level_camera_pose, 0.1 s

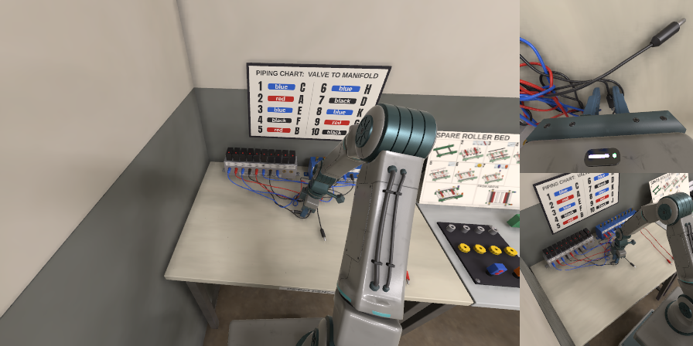R 177 693 547, -18 98 6, -32 0 -95, 23. Base. Camera 706, 0 66 75, 100 0 0
R544673387482598506468500405023 B500500500

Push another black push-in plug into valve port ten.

R542673388481598506468500405023
